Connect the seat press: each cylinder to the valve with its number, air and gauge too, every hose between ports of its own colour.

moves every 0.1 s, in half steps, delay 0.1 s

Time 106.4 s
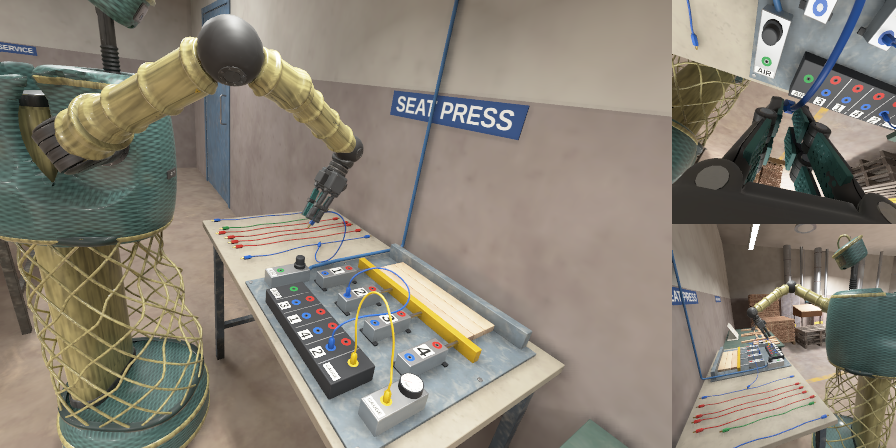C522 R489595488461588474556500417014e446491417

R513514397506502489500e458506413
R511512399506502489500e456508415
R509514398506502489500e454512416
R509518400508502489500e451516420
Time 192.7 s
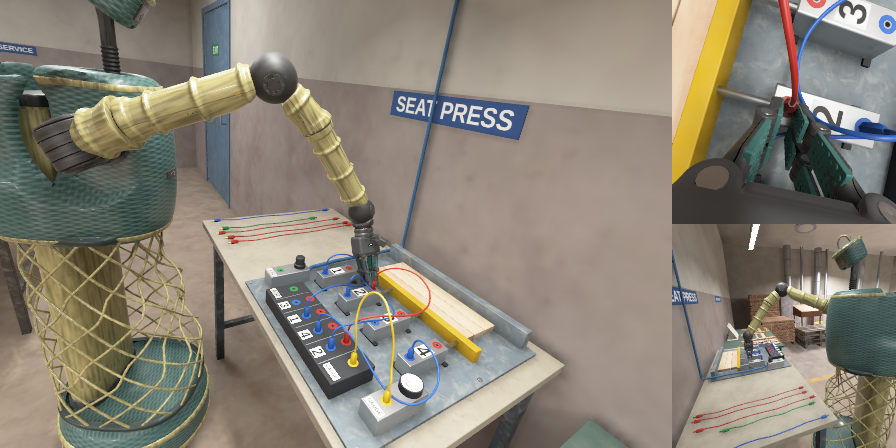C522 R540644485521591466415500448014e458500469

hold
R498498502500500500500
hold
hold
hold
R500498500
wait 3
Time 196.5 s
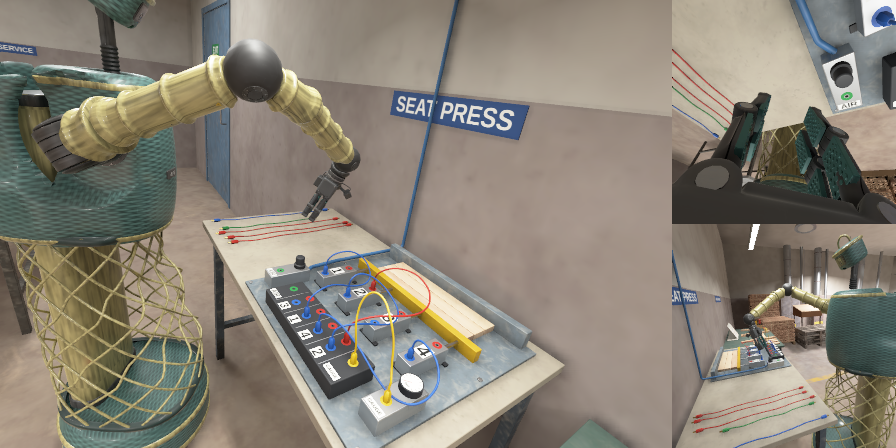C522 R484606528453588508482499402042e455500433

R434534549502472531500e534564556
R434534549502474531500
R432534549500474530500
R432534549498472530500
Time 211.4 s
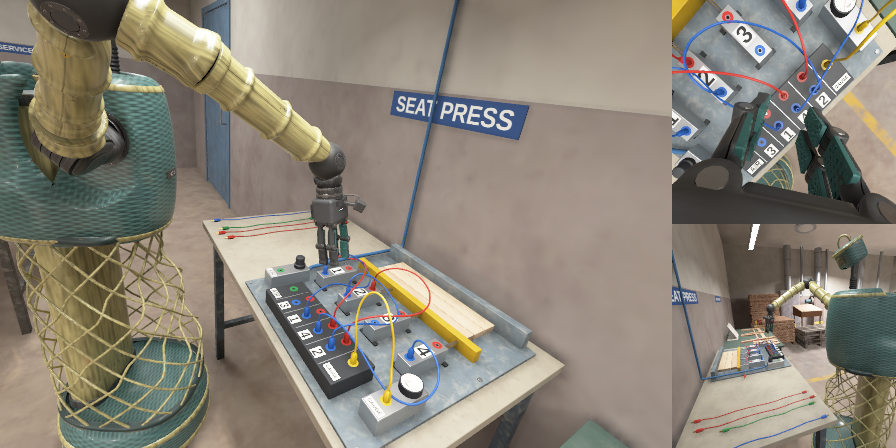C522 R506594434517598491450500414042e410481377

R507416562511512520500e516482531
R510442580511512520500e534488543
R512466597513512520500e549496552
R513492605515514520500e559506555
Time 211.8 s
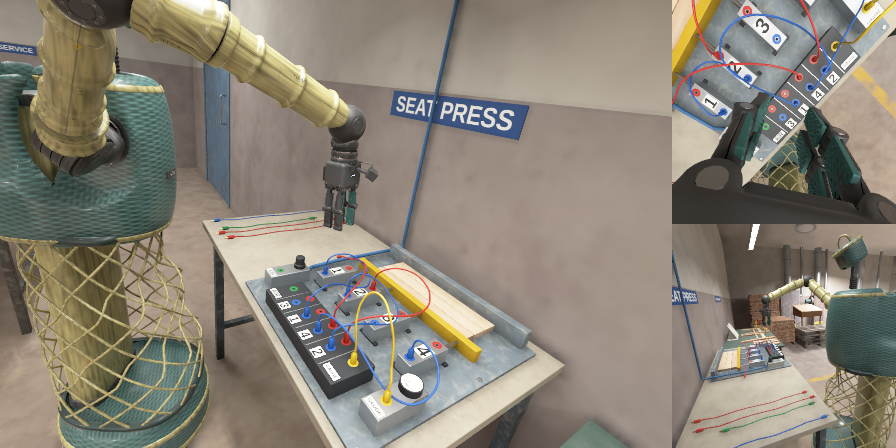C522 R507576446503600498442500419042e413477383

R514512607515514518500e563518554
R514526607517514519500e565528550
R513534605519514519500e564536546
R513540603519514519500e562542544
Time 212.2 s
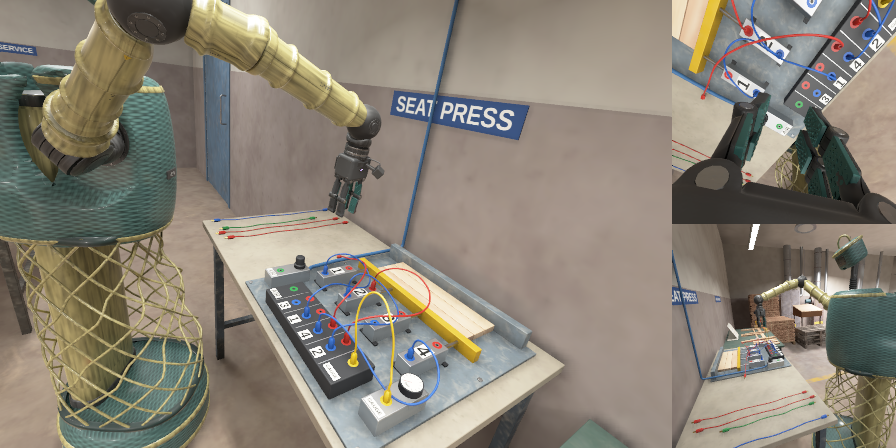C522 R510577470488599509434499425042e426480396

R513544601520514517500e561548541
R513544603520514517500e557552541
R513544605520516517500e555556538
R513546603520516515500e551558536
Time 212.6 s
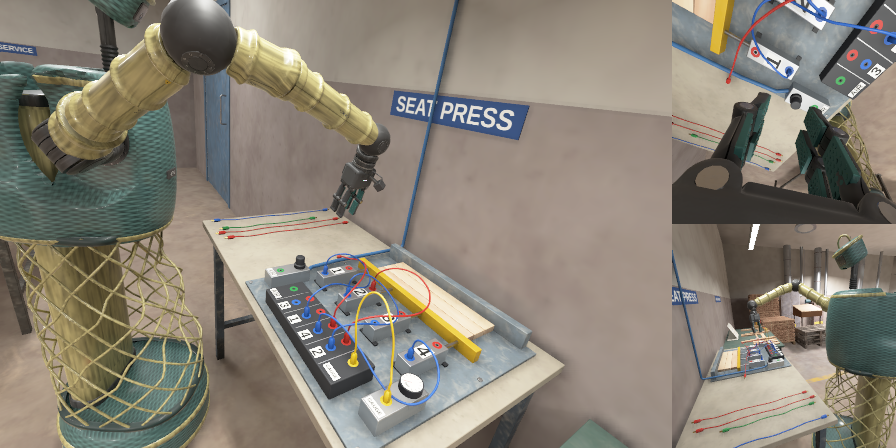C522 R512586492476594525426499432042e439489406

R513546601522514513500e549560538
R512550597522514513500e545564535
R512554597520514513500e545570535
R512560595520514513500e543576535
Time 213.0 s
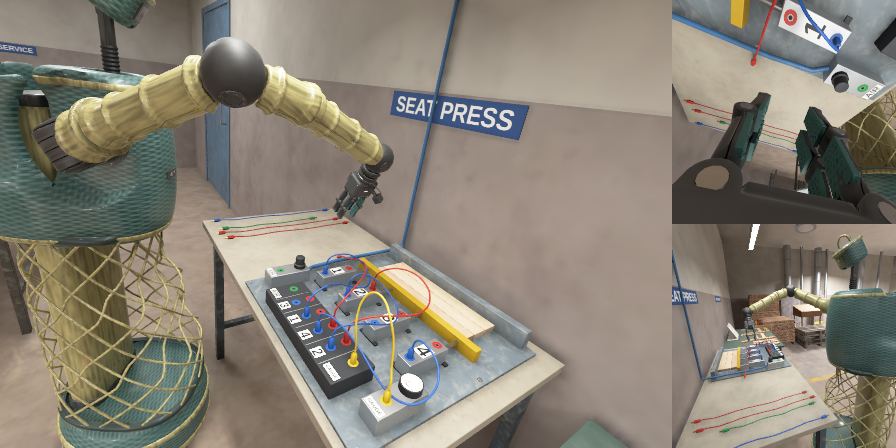C522 R515596514469586541420499441042e450502415

R511566589519512511500e539578534
R510574580517512509500
R510580572517512509500
R506590557513510506500
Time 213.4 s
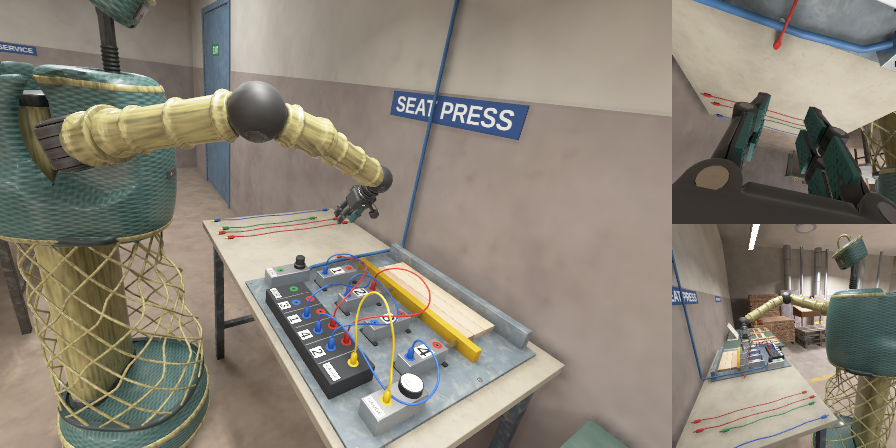C522 R517610534466576555415499448042e459518424

R506598543510506503500e521584521
R502586527506504501500
R500570512
R501538504
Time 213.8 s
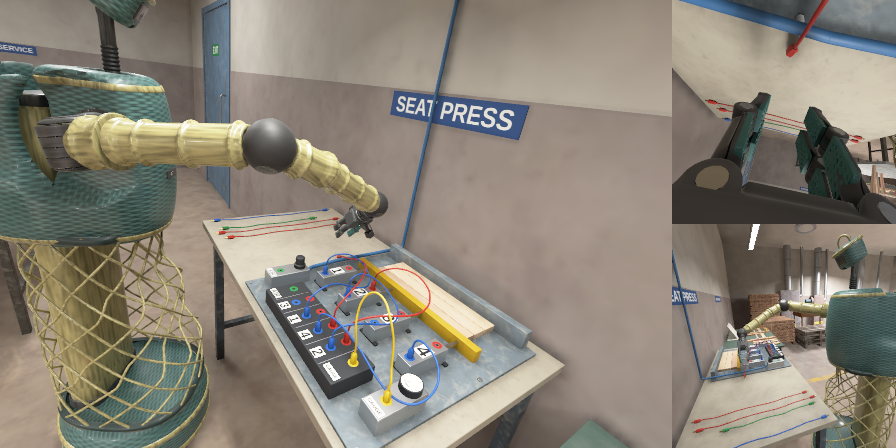C522 R518629544465571562412499452042e464535430

hold
R498502500
hold
hold
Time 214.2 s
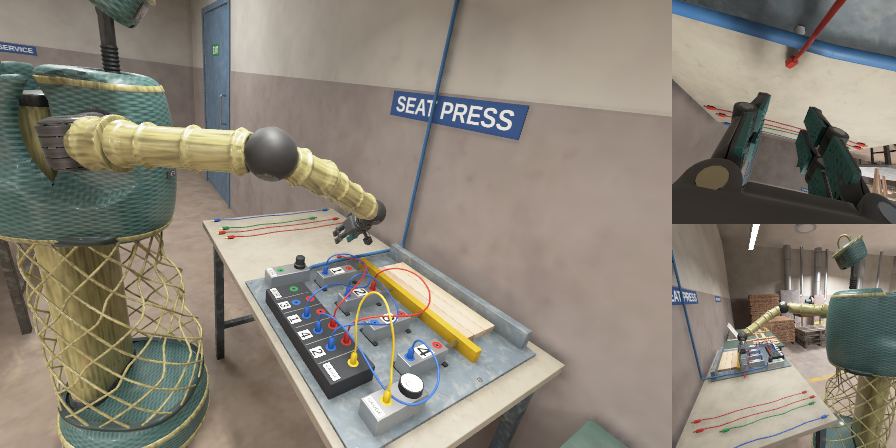C522 R518634545466571562412499452042e465538431

hold
R499516506498504500486
R499534510494510497500
R498548514492514497500
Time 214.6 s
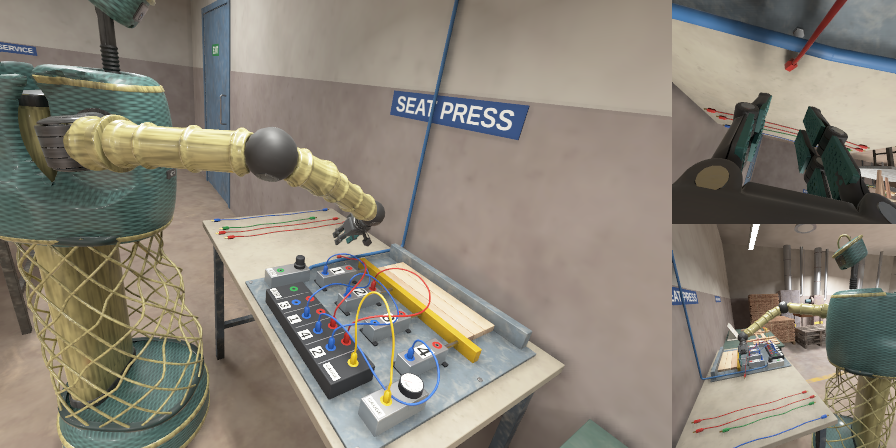C522 R518637545468572562411499454032e465538431

R500552516490516497500e504506517
R498552514490514497500
R499544510494510497500
R499536508496506497500
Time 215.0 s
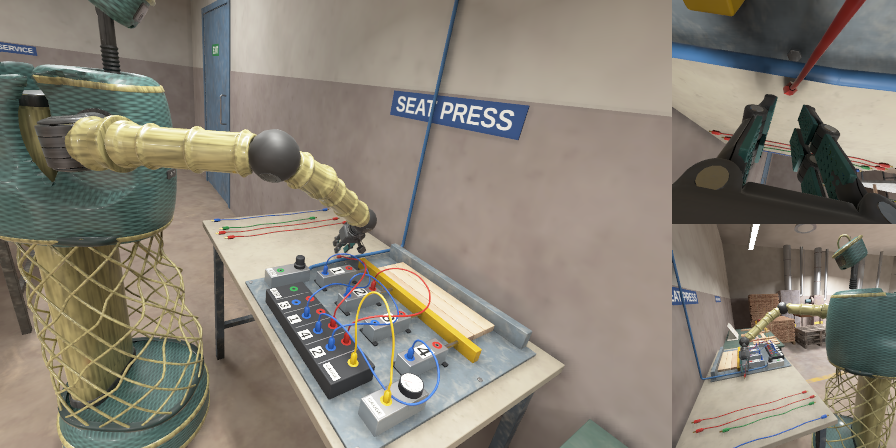C522 R518648548476576560407499464028e466540435

R499528506
R499520504
R500516502
hold
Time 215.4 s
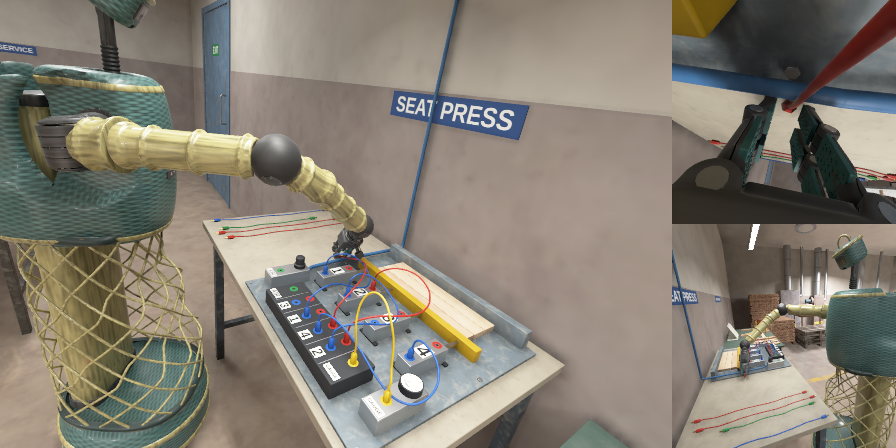C522 R518654549477577560406499466028e467542438

R500502502
hold
hold
R500498500500500500472
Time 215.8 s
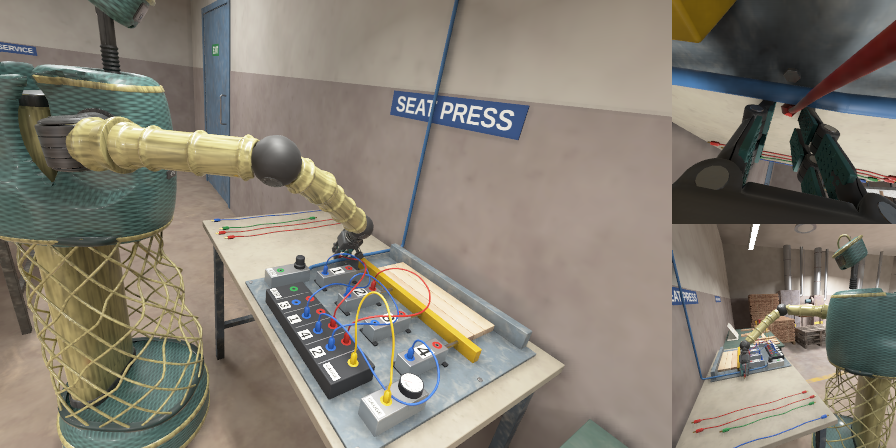C522 R518654550477577560406499466028e467543438

hold
hold
hold
R500496500
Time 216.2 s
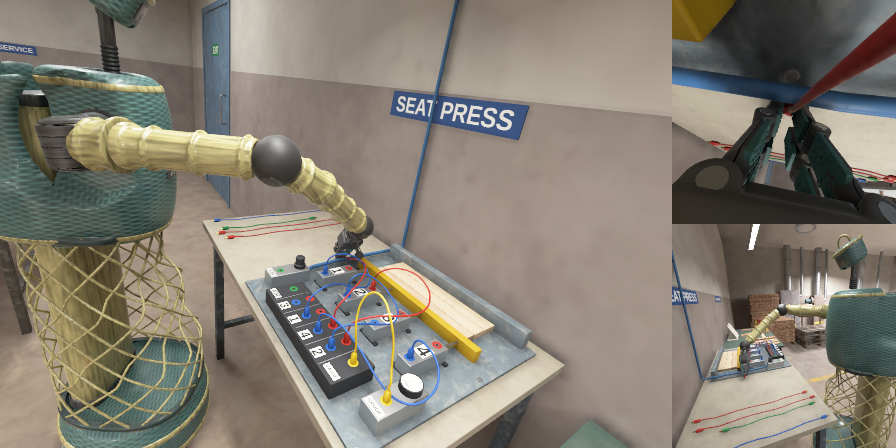C522 R518654550477577560406499466014e467543438

R500478500
R500458500
R501442496e494462487
R503434494e492462483
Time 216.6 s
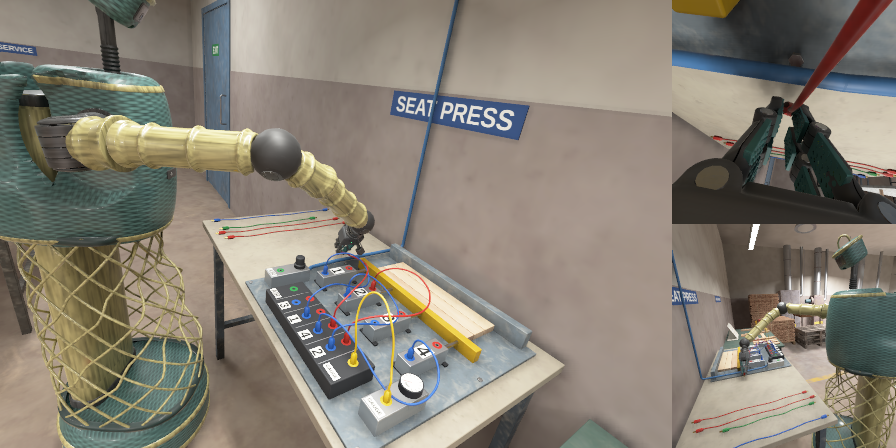C522 R518648550478577560406499466014e466539438

R505440495
R503456496
R500476498
R500492500
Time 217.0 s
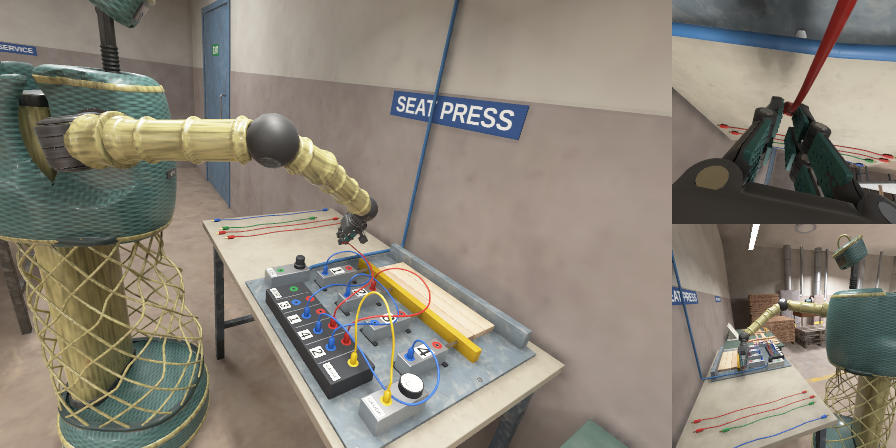C522 R519636548478577560406499466014e465531435

hold
hold
R504472488496500499500
R510442475490500497500
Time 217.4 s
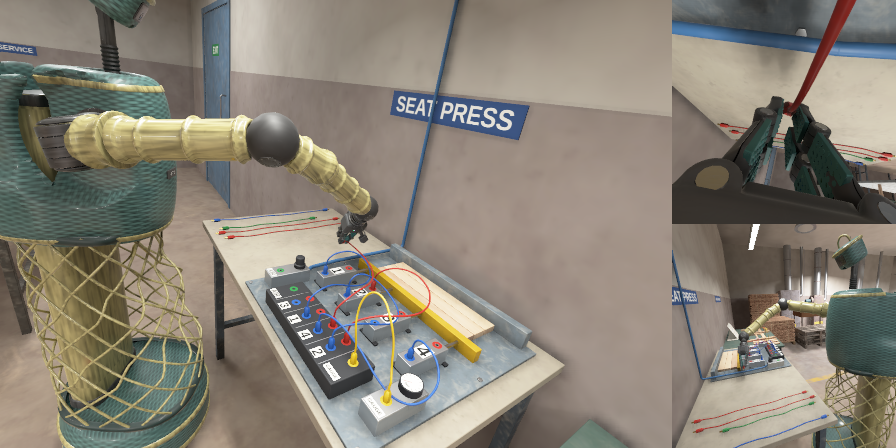C522 R519636548477577559406499466014e465531435

R518422460487502494500e481428489
R522420447486502496500e478428487
R530424434484500496500e478432487
R535432424482500495500
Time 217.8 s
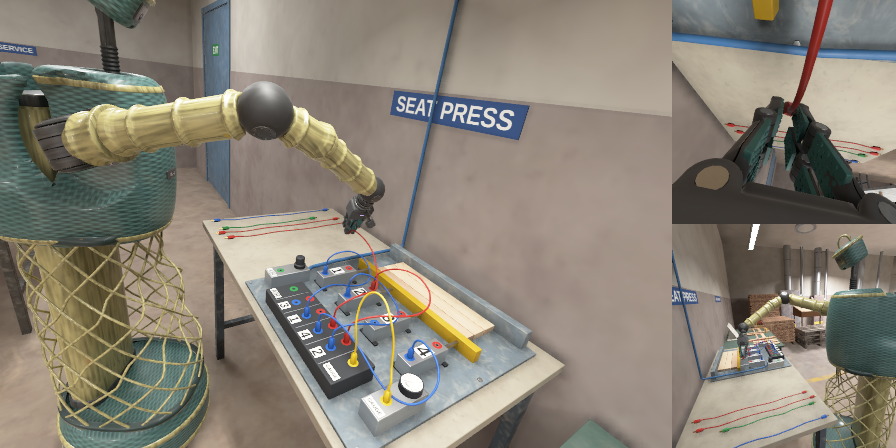C522 R524619538481583552406499467014e461516432

R539444417482500495500
R541452413482500495500
R544460407481500493500e481464489
R545468403479500493500e483470489
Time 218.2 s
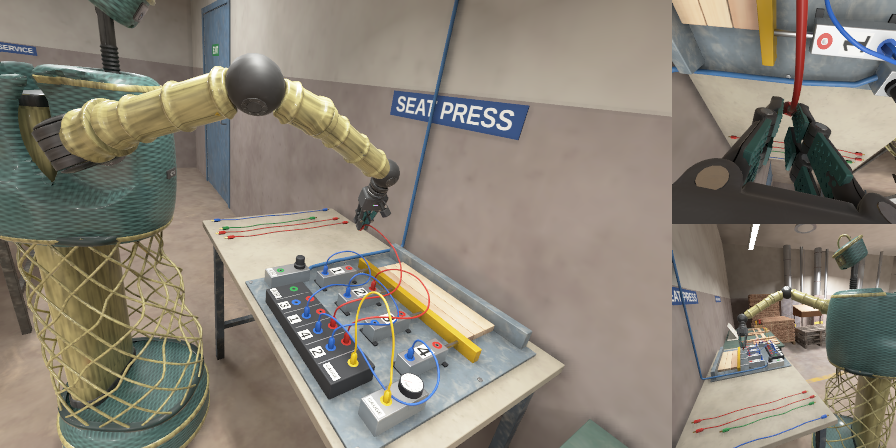C522 R533607519485590541406499467014e456504429

R543472403479502493500
R545472403479502493500
R544476405479500495500
R547476404479500493500e494488499
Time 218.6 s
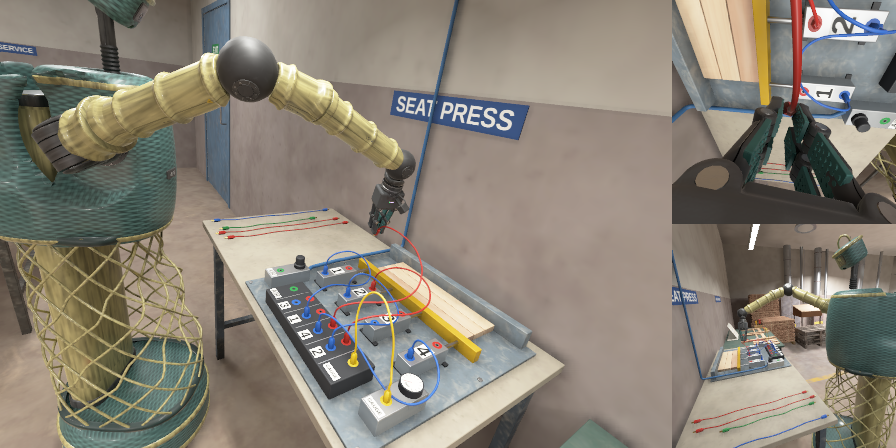C522 R543600497490596527405499468014e452498427

R547476404479502493500e494490497
R545474400479502493500e496490501
R545474403479500493500e497492506
R544474405477500493500e501496506
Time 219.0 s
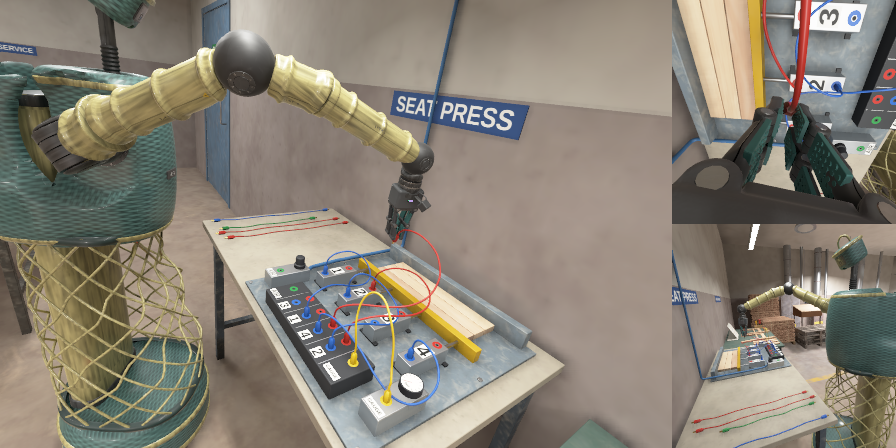C522 R553595476495599513405499469014e451495426

R545474403477502493500
R545476403479502493500
R545478402479500495500
R545480402479500495500e509518505
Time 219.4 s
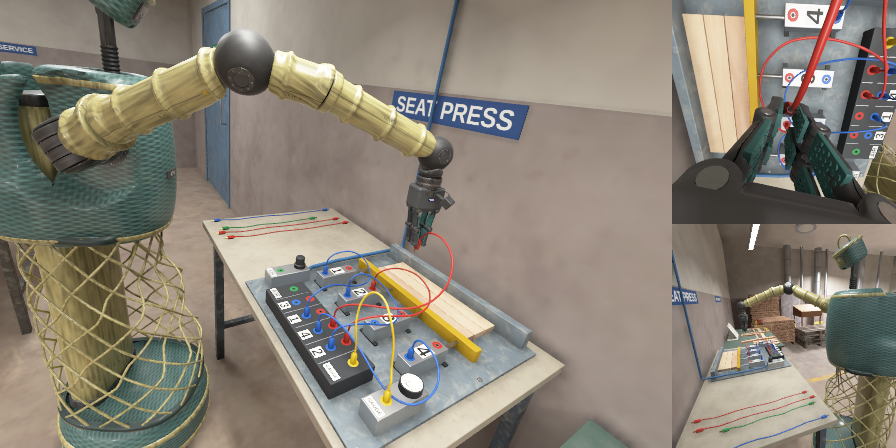C522 R563589454500600497405499470014e451495427

R547488404481502493500e512526500
R545500402481502493500e516532502
R542518405481500493500e520540503
R541536413481500493500
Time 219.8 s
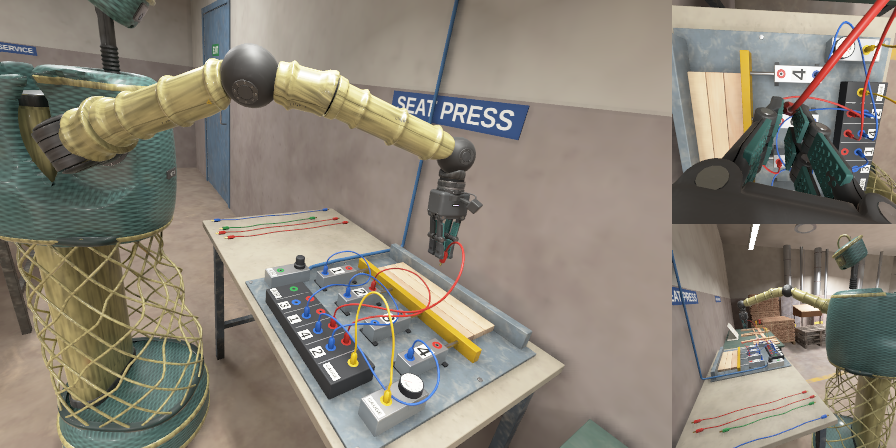C522 R573587432504599484404499471014e454500428

R537560425482500495500
R531578438484500496500
R523594455486500496500
R514602472491500495500
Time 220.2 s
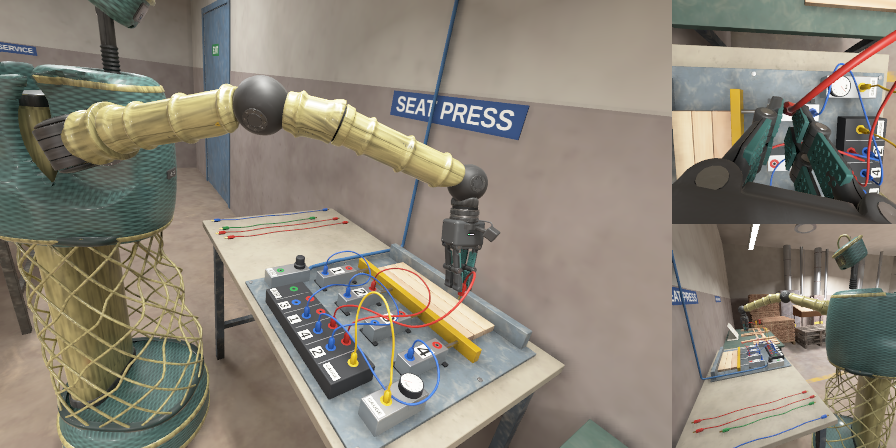C522 R581601416507596472404499472014e459513429

R506608485494500497500e516564500
R503606492e514568502
R503590496e512558504
R500568500e508542503
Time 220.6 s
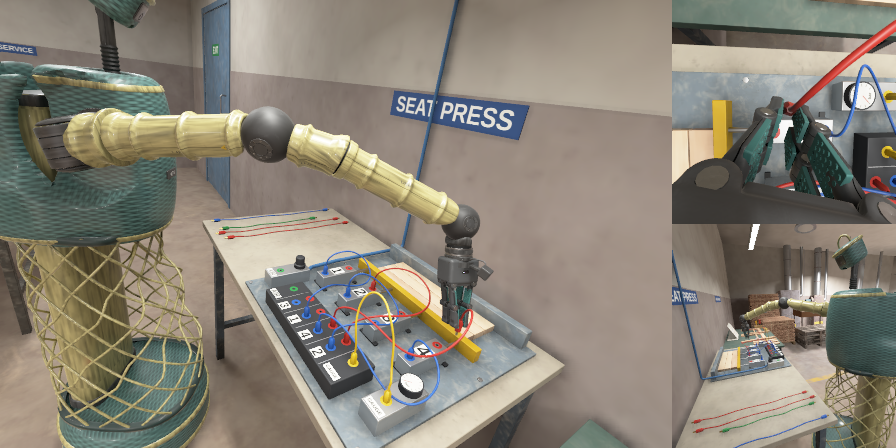C522 R582623412508595469404499472014e463528430

R498534502498500498500e504518501
hold
R500496502
hold
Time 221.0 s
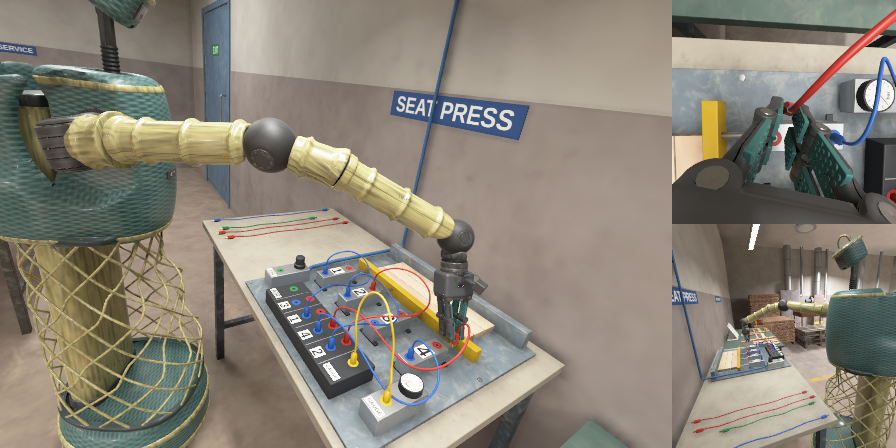C522 R582630412509594468404499472014e464533431

hold
hold
hold
hold
